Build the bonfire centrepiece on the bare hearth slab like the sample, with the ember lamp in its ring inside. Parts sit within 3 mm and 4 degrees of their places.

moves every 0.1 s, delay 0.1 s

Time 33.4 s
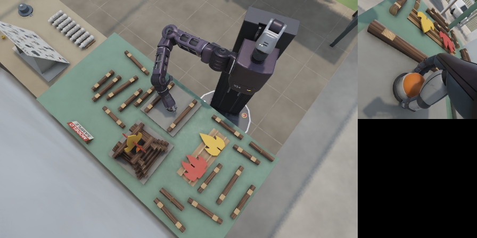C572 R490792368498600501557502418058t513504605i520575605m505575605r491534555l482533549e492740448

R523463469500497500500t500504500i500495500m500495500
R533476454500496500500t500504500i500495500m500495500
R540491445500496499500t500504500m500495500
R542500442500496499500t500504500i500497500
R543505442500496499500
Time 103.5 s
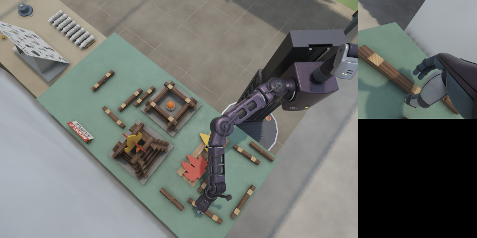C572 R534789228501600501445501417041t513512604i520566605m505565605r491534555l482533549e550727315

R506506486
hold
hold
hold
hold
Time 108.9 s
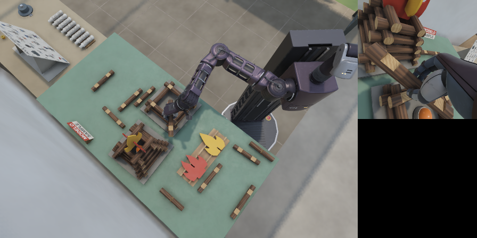C572 R490766342502600493400502500021t513524604i520557605m505557605r492534548l482535543e550717402

R478514564505534500500e502480496
R479514561503533501500
R481514555503531501500t501521493r500501499l500501499e495498492
R487515540502523501500e494498490
R492515524502514501500e494500490
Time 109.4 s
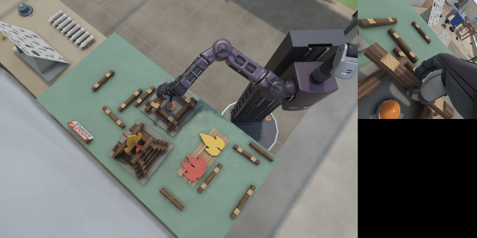C572 R479773373501600498416502554021t513524604i520557605m505557605r492535548l482535543e551710402

R497510510501507501500
hold
hold
hold
hold
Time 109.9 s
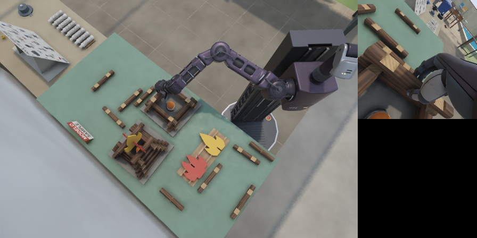C572 R476777380500600500424500565021t512523604i520557605m505557605r492535547l482536542e549710399

hold
R502500498
R502500497
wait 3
R502503499499500499500
R502508498
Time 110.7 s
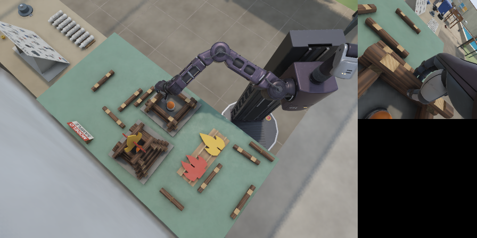C572 R476778379500600500424500565021t512523604i520557605m505557605r492535547l482536542e549710399

R502510498499499500500
R501509498
R501505499
R501502499
hold
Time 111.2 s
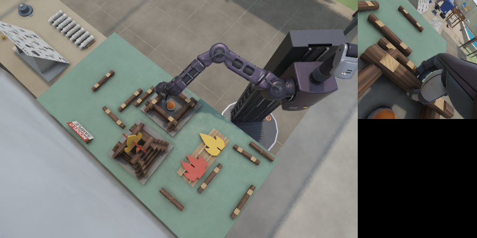C572 R476782379500600498423501564021t512523604i520556605m505557605r492535547l482536542e549712399

hold
R501499499t501511497i500494499m500494498
R501498499t500501500i500500501m500499500
Rt500498500i500502500m500502500
Rt500496500i500504500m500504500
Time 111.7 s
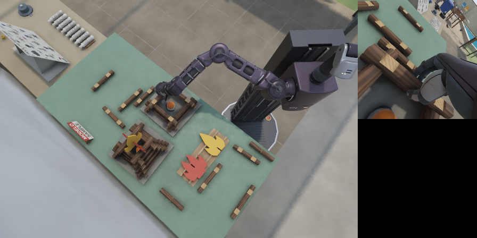C572 R476781379500600498423501564023t512522605i520557606m505557606r492535547l482536542e549712399

Rt500491499i500509499m500509499r500500501l500499501
Rt500491500m500508500r500498503l501498503
Rt500494500i500504500m500505500r500499505l501498505
Rt500498500i500501500m500501500l500499503
R501494499r500500502
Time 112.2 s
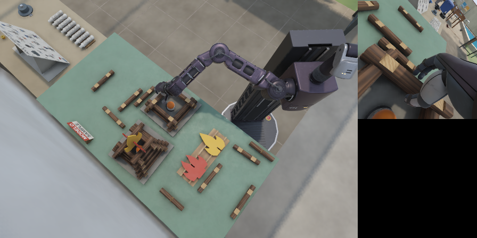C572 R476781379500600498423501564041t512513604i520566605m505566605r492534551l482533546e549712399

R501483499r500500502l500500501
R504471496500498500500
R510466489500494500500r500500502l500500501
R518468478500487500500r500500502l500500501
R528479463500478500500l500500501
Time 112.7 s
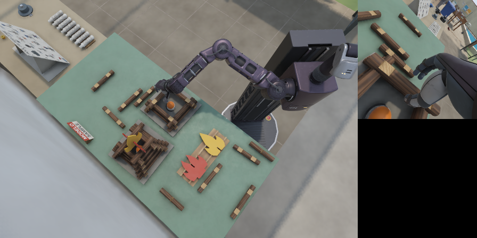C572 R479770376500600498420501560040t512513604i520566605m505566605r492534554l482533548e551707400

R537491452500471500500l500500501
R541501447500467500500r500500501l500500501
R542506446500466500500l501499502
R542508445499466499500
R542509444499466499500e495507498
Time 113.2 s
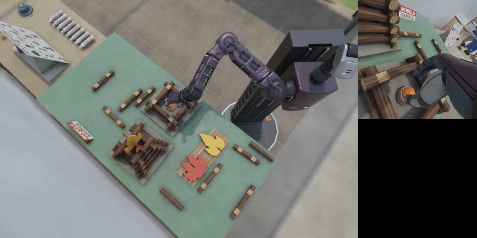C572 R499769350500600499400500507040t512513604i520566605m505566605r492534556l482533550e556702404

R542510445499467500500e492509494
R542510445499466500500e489509490
R542510445499466500500e487507485
R542509445499466500500e484509479
R543509444500466500500e482510475
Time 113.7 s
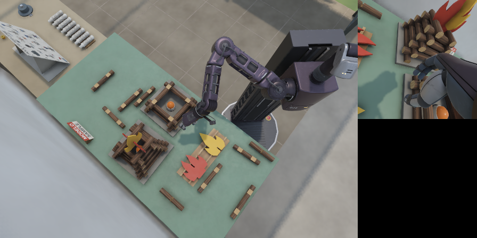C572 R517773326500600499410500457040t512513604i520566605m505566605r492534556l483532550e552705401

R542509445500466500500e481511471
R542509445500466499500e481510467
R542509446499466499500e481514462
R542509446499467500500
R542509446499467500500
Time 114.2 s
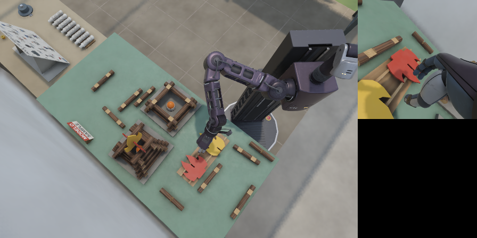C572 R538777300501600500449500414040t512513604i520566605m505566605r492534556l483532550e543711386

R542509445500467500500
R541509446500467500500
R541509446499467500500
R542509447499467500500
R542508446499466500500
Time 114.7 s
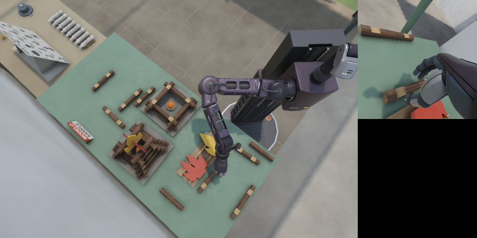C572 R558782273501600500503500400040t512513604i520566605m505566605r492534556l483532550e536721361

R542508447499467501500
R542508446499467501500
R541509447499467501500
R540509448499467500500
R536510455499471500500
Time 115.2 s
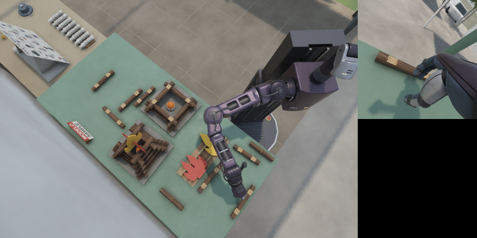C572 R580787244501600501561500421040t512513604i520566605m505566605r492534556l483532550e546740324

R528510466499478501500
R518509479499486501500e522507471
R508504491499493501500e510501487
hold
R500499501
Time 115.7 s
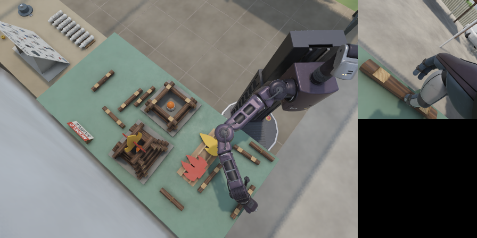C572 R589791233500600500578500437040t512513604i520566605m505566605r492534556l483532550e556744311

hold
hold
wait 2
R500499503
hold
hold
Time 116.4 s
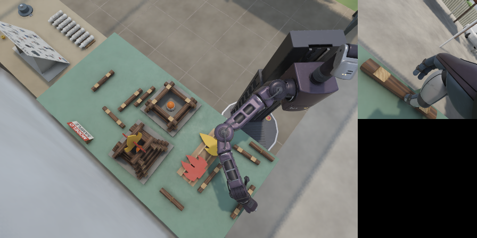C572 R588791234500600500578500437040t512513604i520566605m505566605r492534556l483532550e555744311

hold
R500512501t500501500
R498523500500501500500t501507500i500497500m500497500r500500499l500500499
R498528500t500503500r499500500l500501500
R499525500t501507500i500497500m500497500r500500499l500500499
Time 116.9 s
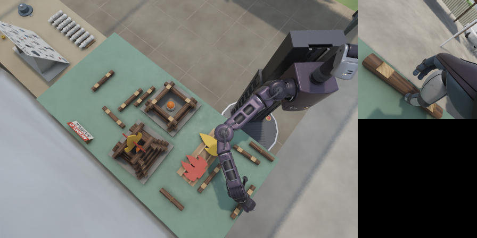C572 R587796234500600500577500437036t513516604i520564605m505564605r492534555l482532550e556746311

R501517501500500500500t500503500i500496500m500496500r500500501l500500501
R501508501t500503500i500495500m500495500
Rt500503500i500495500m500495500
Rt500503500i500495500m500495500
Rt500503500i500495500m500495500r500500499l500500499
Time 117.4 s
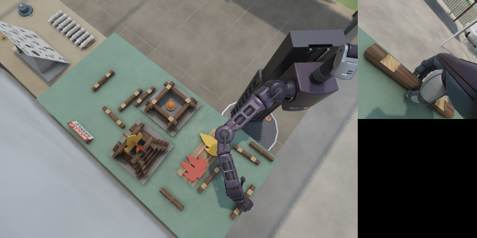C572 R587803234500600500577500437025t513521604i520558605m505558605r492534556l482533551e557749311

Rt500501500i500499500m500499500
Rt500510498i499496499m500497499r500500498
Rt501519495i499493498m500493497r500500497l501500498
R501500500t502523492i499490497m500490496
Rt502521493r500500498l501500498
Rt502522492i499488496m499488495r500500498l500500498
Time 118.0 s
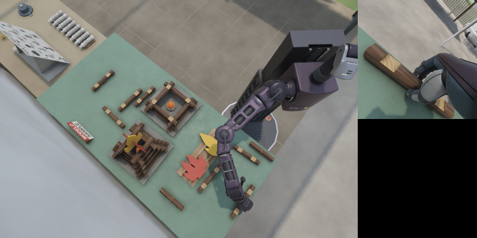C572 R587803234500600500577500436021t513523604i520556605m505556605r492534553l483533548e557749311

R501494501t502521493r500500498l500500498
R501484502r500500498l500500498
R497475510r500500498l500500498
R491471523
R483472538t502522492i498489497m500489496r500500498l500501498
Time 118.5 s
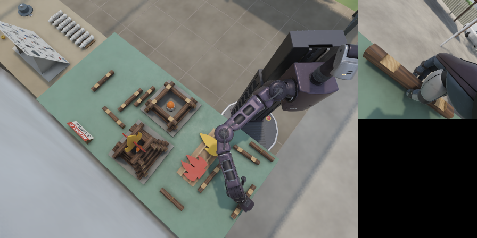C572 R587798235500600500577500437021t513523604i520556605m505556605r492534550l482533546e555747312

R478475551
R475477558
R474479560r500501499l500501499
R474480561
R474481561501501499500
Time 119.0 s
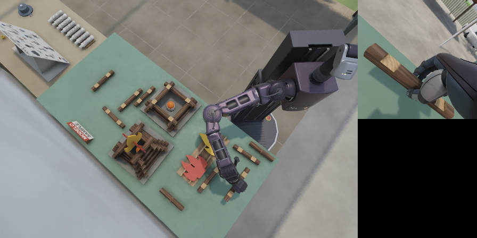C572 R576786258500600499577500436020t513523604i520556605m505556605r492534548l482534544e541736336

R475481559
R475481558i499488496r499501499l500501500e498463556
R478484550e503470549
R483488539e504482539
R490493524501500500500e504488523
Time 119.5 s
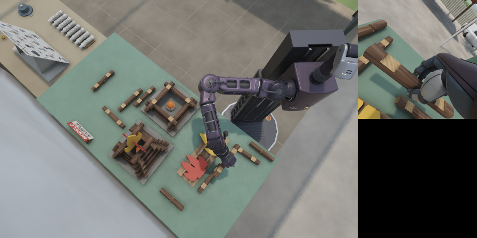C572 R563777287500600499576499436020t513523604i520556605m505556605r491535547l482535543e537718364

R496496510e502494510
Re501498502
hold
hold
B499499500
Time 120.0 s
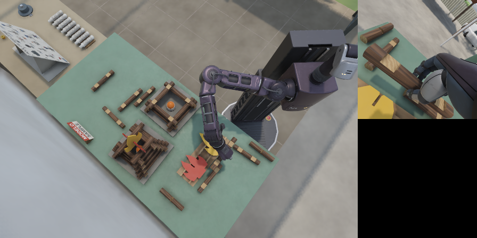C572 R560775293500600500576500436020t513523604i520556605m505556605r491535547l482535543e538715370

B495495500
B488486500
B479476500
B470466499
B464460499
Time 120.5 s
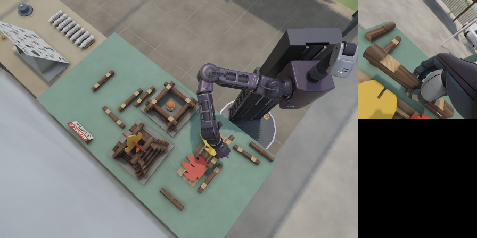C572 R553775299500600500576500436020t513523604i520556605m505556605r491535547l482535543e528715378

B460455499
B458453499
Rt503522493r500501500 B458453499
B460456499
B465460499
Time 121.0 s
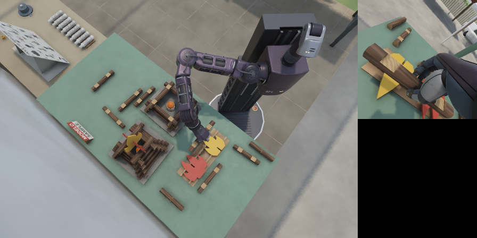C572 R527775321500600500576500435021t513523604i520556605m505556605r491536547l482535543e503715400

B471467500
B478476500
B487486500
hold
hold
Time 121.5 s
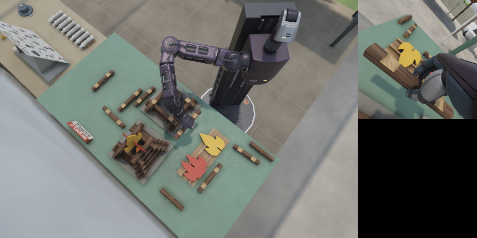C572 R514775333500600500576499435021t513522605i520556605m505556605r491536547l482535543e492715409

hold
hold
hold
hold
hold
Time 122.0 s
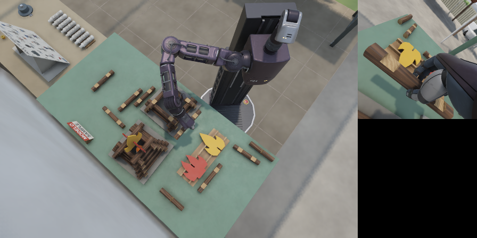C572 R514775332500600500576500435021t513522605i520556605m505556605r491536547l482535543e492715409

hold
R498496507
R494494516
R488495530
R483499540
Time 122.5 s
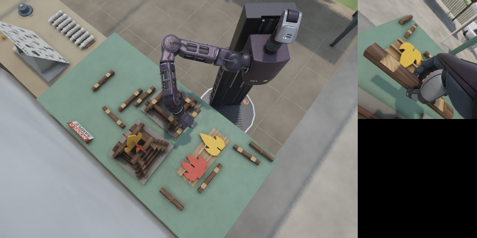C572 R513774335500600500576500435021t513522605i520556605m505556605r491536547l482535543e493714412

R481503545
R482506544
R487508533
R491509521
R496507509
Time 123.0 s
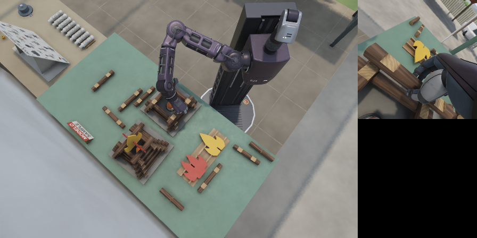C572 R504776355500600499576499435021t513522605i520556605m505556605r491536547l482535543e499710428

hold
hold
R501499499
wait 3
R501500498
hold
